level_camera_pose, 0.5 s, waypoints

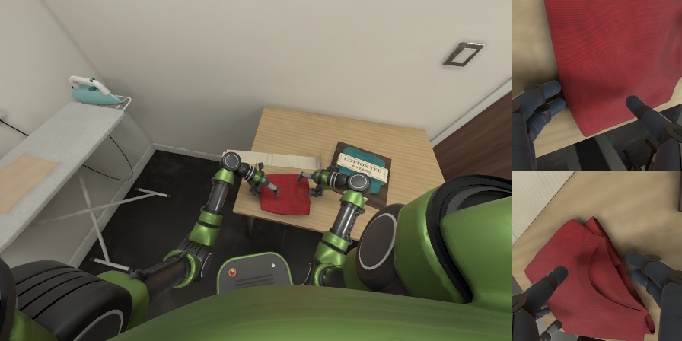R 234 731 365, -34 91 23, 76 41 -49, 73, tips 0 -44 145, 12 42 147, -12 50 146. L 51 731 325, 39 91 -13, 87 -41 -28, 75, tips 0 44 146, 12 -50 146, -12 -45 147. Base. Camera 767, 0 85 52, 100 0 0
R558683341466591523576541451073t500500500i500500500m500500500 L513683331539591487587459472075t500500500i500500500m500500500 B500500500

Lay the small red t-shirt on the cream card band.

R553683342465591523576542450063t500499500m500484501 L518683331540591487586458472065i500515502m500506501
